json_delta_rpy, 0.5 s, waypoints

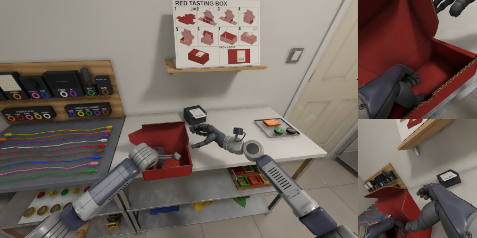R 570 -130 967, 14 93 -33, 98 -9 17, 80, tips 16 -1 125, 21 94 125, 4 94 125, -12 95 122, -28 96 107. L 534 19 837, 1 -8 -100, -99 13 -2, 27, tips 15 -25 123, 21 -67 125, 4 -67 124, -13 -70 122, -28 -72 109. Base. Head -7 36. Camera 116 -11 1396, 81 -10 -58, -12 -99 0

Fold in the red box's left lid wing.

{"right": {"position": {"x": 1.9, "y": 1.4, "z": -1.6}, "rotation": {"roll": 0.0, "pitch": 0.1, "yaw": 0.0}, "grip": 0.84, "thumb": {"thumb_x": -0.2, "thumb_y": 0.2, "thumb_z": 0.0}, "middle": {"middle_x": 0.0, "middle_y": 0.1, "middle_z": 0.0}, "ring": {"ring_x": -0.8, "ring_y": 0.1, "ring_z": 0.0}, "little": {"little_x": 0.0, "little_y": -0.3, "little_z": 1.0}}, "left": {"position": {"x": -0.4, "y": 0.4, "z": -14.9}, "rotation": {"roll": 0.2, "pitch": 0.2, "yaw": 0.2}, "grip": 0.27, "thumb": {"thumb_x": 0.0, "thumb_y": -2.1, "thumb_z": 0.4}, "index": {"index_x": 0.0, "index_y": -0.6, "index_z": 0.0}, "middle": {"middle_x": 0.0, "middle_y": -1.3, "middle_z": 1.3}, "ring": {"ring_x": 0.0, "ring_y": 0.2, "ring_z": 0.2}, "little": {"little_x": -0.4, "little_y": 0.4, "little_z": 0.0}}, "base": {"forward": 0.0, "left": -0.1, "turn_left": 0.0}}
